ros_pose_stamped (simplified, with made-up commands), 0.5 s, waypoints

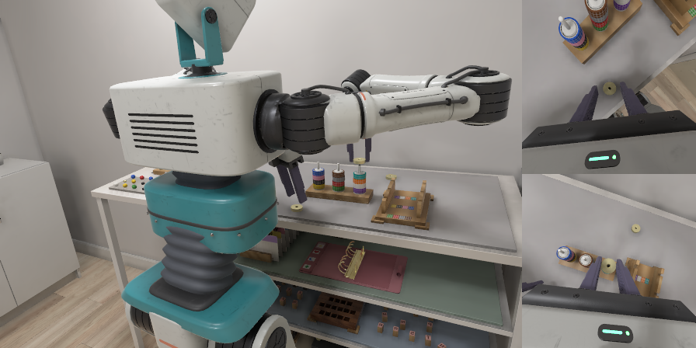R 499 -196 145, 49 12 -87, 25 -97 1, 34. L 357 -50 57, 22 -13 -97, -50 -86 0, 53. Base. Camera -515 -503 476, 79 52 -33, 52 -85 -9
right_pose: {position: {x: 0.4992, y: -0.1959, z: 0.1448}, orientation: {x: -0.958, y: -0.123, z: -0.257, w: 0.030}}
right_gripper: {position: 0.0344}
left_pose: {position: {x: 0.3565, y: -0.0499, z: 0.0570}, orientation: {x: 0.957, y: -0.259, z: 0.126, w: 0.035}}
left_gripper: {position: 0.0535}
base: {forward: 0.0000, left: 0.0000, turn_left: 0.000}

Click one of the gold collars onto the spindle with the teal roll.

right_pose: {position: {x: 0.4989, y: -0.1962, z: 0.1398}, orientation: {x: -0.957, y: -0.125, z: -0.259, w: 0.033}}
right_gripper: {position: 0.0000}
left_pose: {position: {x: 0.3566, y: -0.0500, z: 0.0572}, orientation: {x: 0.957, y: -0.259, z: 0.126, w: 0.035}}
